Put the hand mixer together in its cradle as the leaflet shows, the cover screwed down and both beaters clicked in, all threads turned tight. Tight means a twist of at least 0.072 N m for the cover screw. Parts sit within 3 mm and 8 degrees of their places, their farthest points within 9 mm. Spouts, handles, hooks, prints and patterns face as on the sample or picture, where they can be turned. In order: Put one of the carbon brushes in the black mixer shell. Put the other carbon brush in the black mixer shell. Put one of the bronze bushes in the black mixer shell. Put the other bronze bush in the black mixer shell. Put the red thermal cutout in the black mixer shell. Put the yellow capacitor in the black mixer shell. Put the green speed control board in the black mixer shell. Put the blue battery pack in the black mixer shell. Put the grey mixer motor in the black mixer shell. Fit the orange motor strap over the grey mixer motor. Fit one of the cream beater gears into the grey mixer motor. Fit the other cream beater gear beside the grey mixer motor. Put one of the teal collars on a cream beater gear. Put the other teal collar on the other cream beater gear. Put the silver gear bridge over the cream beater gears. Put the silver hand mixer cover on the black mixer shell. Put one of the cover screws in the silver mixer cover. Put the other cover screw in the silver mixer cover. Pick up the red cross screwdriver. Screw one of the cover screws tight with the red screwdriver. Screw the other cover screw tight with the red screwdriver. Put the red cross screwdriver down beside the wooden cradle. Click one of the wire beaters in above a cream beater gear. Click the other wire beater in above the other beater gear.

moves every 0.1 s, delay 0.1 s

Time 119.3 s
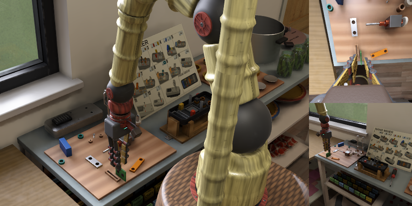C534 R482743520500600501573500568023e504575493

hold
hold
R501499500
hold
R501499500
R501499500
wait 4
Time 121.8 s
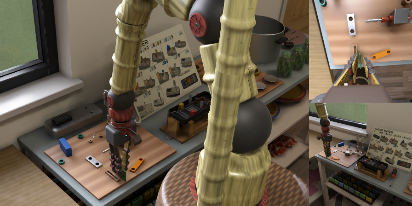C534 R482750520500600500574500568020e502581496

hold
hold
hold
hold
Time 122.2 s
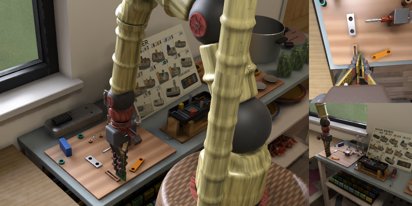C534 R482750520500600500574500568003e502581496

hold
hold
hold
hold
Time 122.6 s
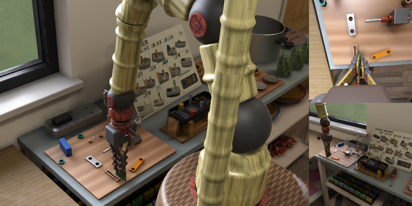C534 R482750520500600500574500568003e502581496

R501490499
R502482501
R510477511
R520478523
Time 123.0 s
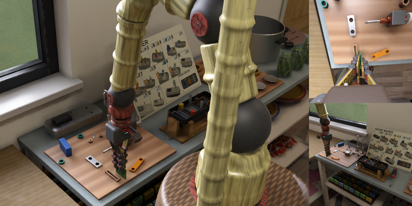C534 R483746521500600500574500568002e505576495

R528479534
R532481540500499500500
R533481541
R534482540
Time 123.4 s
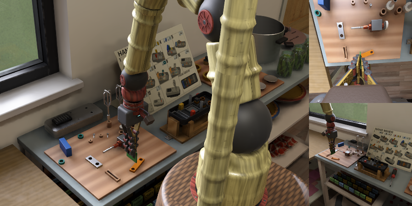C534 R494737536499600499573501568002e518572500

R534482541
R533484541
R533486541501499499500
R534488541
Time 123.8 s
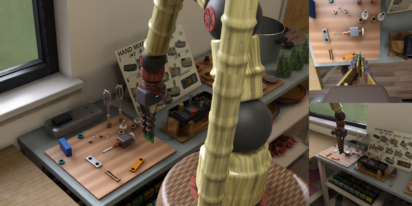C534 R508731554499600499573501569002e529571506

R534489542
R534490541
R534491542501499499500
R534493541
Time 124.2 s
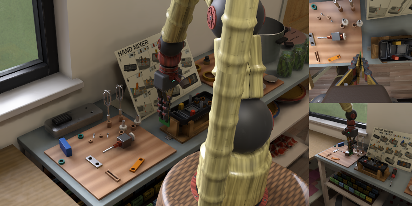C534 R523727573499600500572501569002e538574513

R532494539
R529495535
R523500527
R515507518
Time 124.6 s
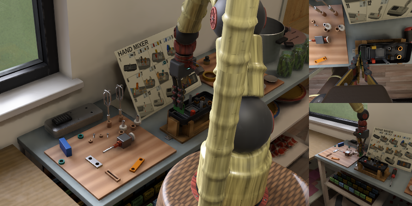C534 R536725590499600499572501570002e545580519

R507512508
R502512502
R500507498
hold
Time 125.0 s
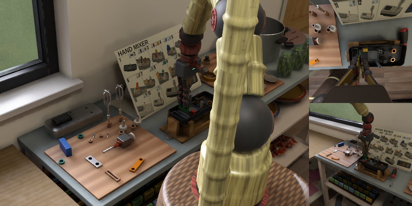C534 R539730594500600500572500570002e545584522

hold
hold
hold
hold
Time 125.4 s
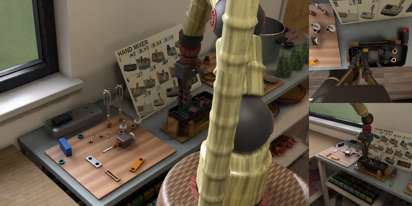C534 R539731594500600500572500570002e545584522

R499498498
hold
hold
hold
hold
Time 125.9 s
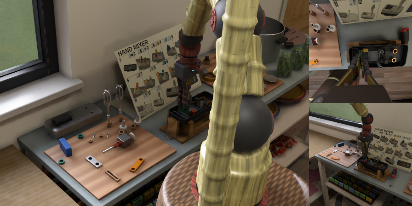C534 R538731594500600500572500570002e545584522

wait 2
R501501499500499500500
R501503498
R501505498
R501505499
R500505499
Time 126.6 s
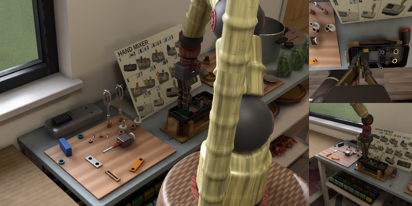C534 R539733594500600500571500570002e545586523

R500504498
R500504498
R500505498
hold
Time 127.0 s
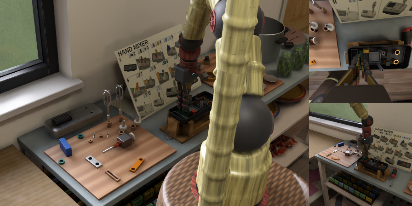C534 R539735594500600500571500570002e545588524

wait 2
R501500498500500500510
R501499498500500500503
R500498498
hold
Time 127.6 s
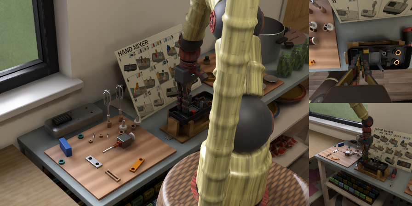C534 R539736594500600500571500570006e545588524

R500498498
hold
hold
hold
R500490498500500500540
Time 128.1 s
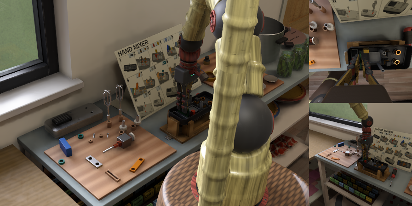C534 R539736594500600500571500570008e545588524

R498482498500499500540
R489475495500496500540
R477476489500492500540
R463484485500487500540
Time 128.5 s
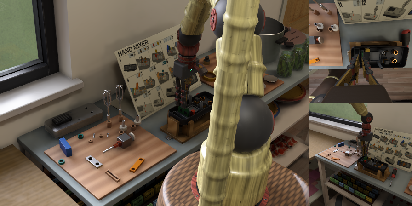C534 R534727592500600500567500574014e543581520

R454495482500484500540
R450502481500482500540
R451501482500482500540
R452500481500482500540
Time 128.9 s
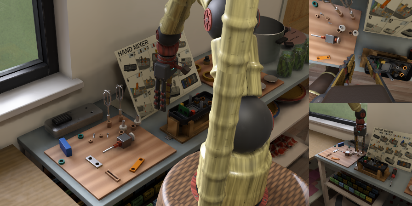C534 R513727584501600500546500589049e531579516

R451501480500482501535
R451502479500482501500
R451503480500482501500
R450503481500483501500
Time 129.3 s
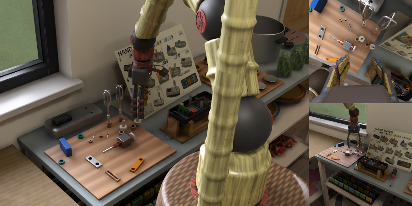C534 R492728576500600500520500598084e519579512

R450504481499483500500
R451505481500482500500
R451506481500482501500
R451506480500482501500
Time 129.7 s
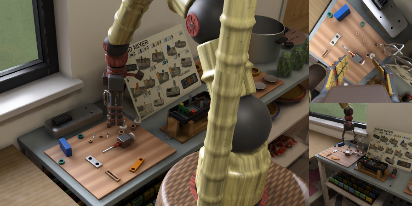C534 R471731567501600500494500600084e507582508

R451506480500483501500
R452507481500483501500
R452508481500482501500
R452507481500482501500
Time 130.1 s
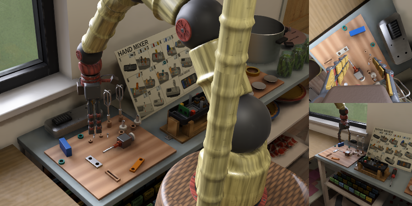C534 R450735559501600500468500595084e494588504

R453507482500483501500
R460509485500486501500
R470511488500489501500
R484512493500494501500
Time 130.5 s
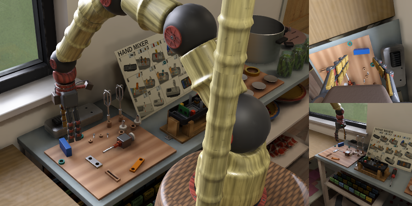C534 R432740552501600500448500585084e484595500

R495512497500498501500
R501508500
hold
hold
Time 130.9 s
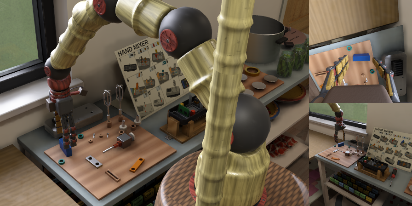C534 R430744552500600500446500584084e483598501

hold
R501498499
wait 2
R502498500
hold
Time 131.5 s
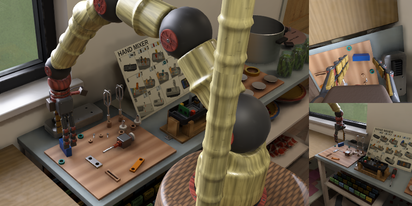C534 R430744551500600500446500584084e483598501

hold
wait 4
R501503501
R500508502
R500511501
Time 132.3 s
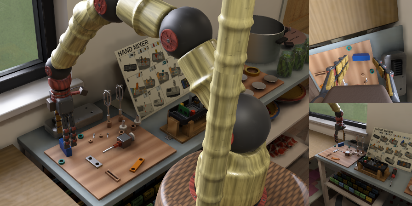C534 R430745552500600500446500584084e482599501

R501511500
R501510500
R501508500
hold
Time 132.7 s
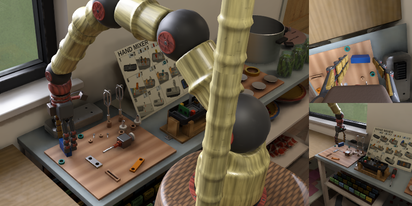C534 R430750552500600500446500584084e481603502

R502500499
hold
hold
R501498500500500500476
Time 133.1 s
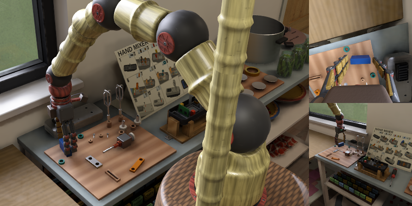C534 R430751552500600500446500584084e481604502

hold
hold
hold
hold
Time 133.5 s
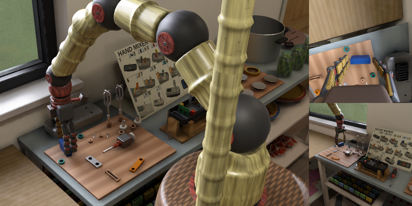C534 R430751552500600500446500584076e481604502

hold
hold
hold
hold
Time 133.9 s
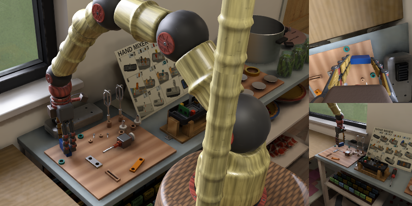C534 R430751552500600500446500584067e481604502

hold
R501498499500500500490
hold
hold
hold
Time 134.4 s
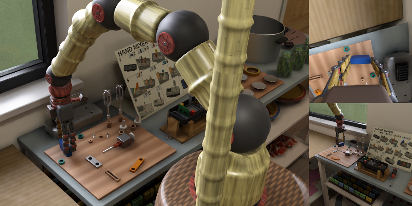C534 R430751552500600500446500584067e481604502

hold
hold
R503492501
R507485502500499501500
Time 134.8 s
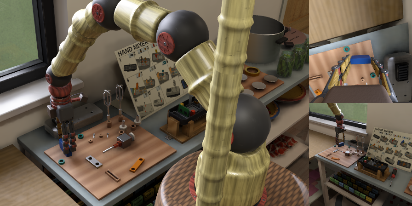C534 R430751552500600500446500584067e482603502

R519481506
R533483510500498500500
R543483514
R547483516499498499500
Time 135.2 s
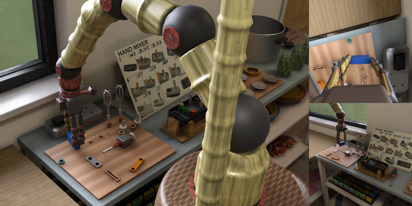C534 R442744557499600500444499583067e489595504

R548483516500497499500
R548483516500497500500
R548483515500497500500
R548484515500497499500
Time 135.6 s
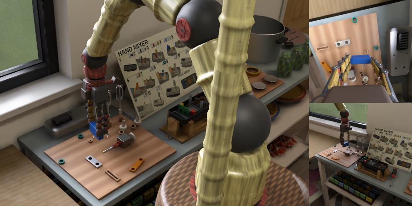C534 R463737564499600500441499581067e502587508

R548485515500497499500
R548486516500498499500
R549487516500498499500
R549488516500497499500
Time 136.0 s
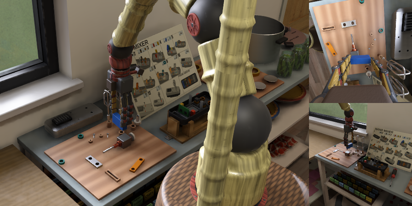C534 R483732572499600500438500578067e514582511

R549490515500497500500
R549491515501497500500
R549492515501497499500
R549492515500498499500
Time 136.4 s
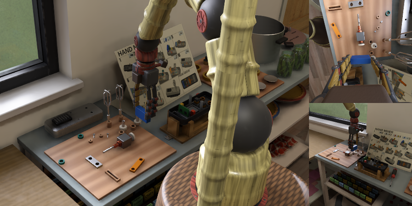C534 R505729580499600500434499575067e527579514

R548493516500498499500
R548494516500497499500
R546495514500497499500
R541496512501498500500
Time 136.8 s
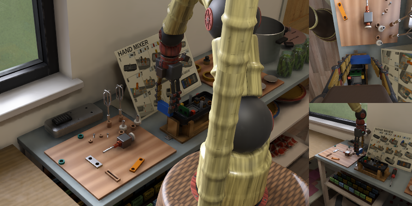C534 R525727587499600499431500573067e538579518

R530501509501499500500
R519507505
R509512502500499499500
R503512500
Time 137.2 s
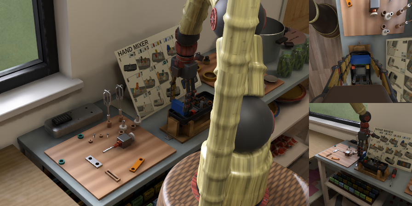C534 R535730591499600499430500572067e544583520

R500506499
R500500498
hold
hold
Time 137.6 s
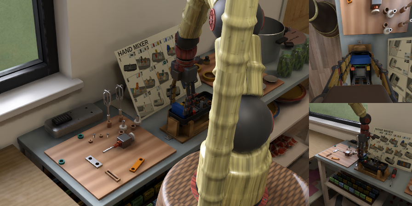C534 R535732591500600500430500571067e543584521

hold
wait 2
R499498498
hold
hold
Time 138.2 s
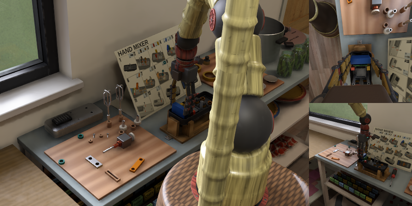C534 R535732591500600500430500571067e543584521

hold
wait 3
R500501498
R500503497
R500505497
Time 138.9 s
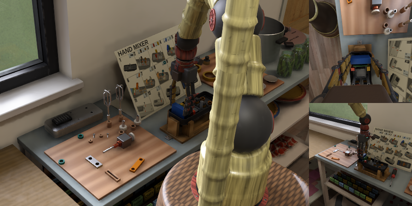C534 R535733590500600499430500571067e543584521

R500504498
R500504499
R500506499
R500507499
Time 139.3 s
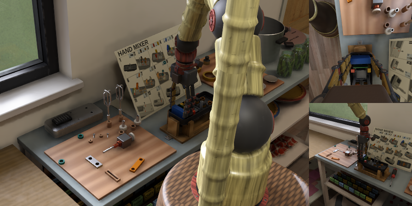C534 R535735590500600499430500571067e543586522

R500507499
R500506499
hold
hold
R500501499501501500510
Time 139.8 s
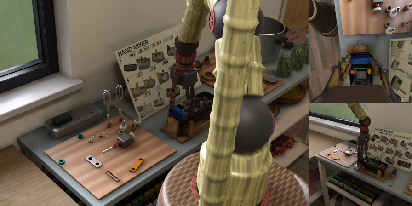C534 R535736590500600499430500571067e543587523

R500499498501501500506
R500498498
hold
hold
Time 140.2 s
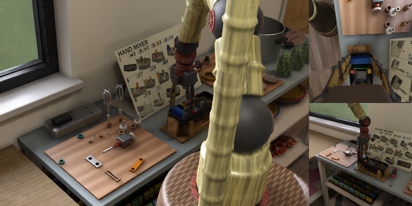C534 R535736590500600500430500572070e543587522

hold
Re500501507
hold
hold
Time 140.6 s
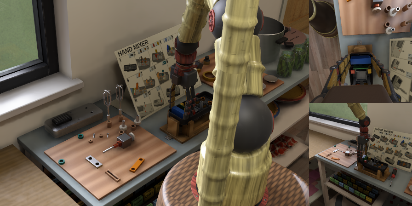C534 R535736590500600500431500572073e543586523

hold
R500491498
R498483498500501500500
R492481495500506500500
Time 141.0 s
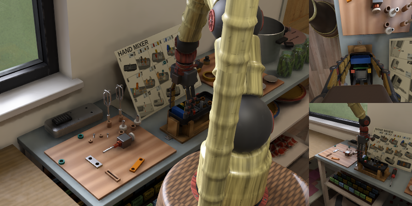C534 R534733590500600500431500572073e543584521

R486485492500512500500
R482491490500515500500
R480496490500517500500
R479500489500518500500
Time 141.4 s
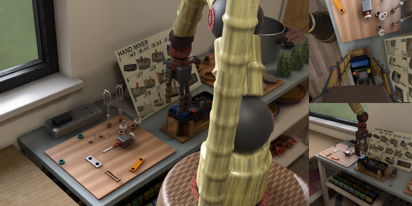C534 R527729586500600500448500585073e539580518

R479500489500518501500
R480499489500518501500
R479500488500517500500
R479501488500517500500
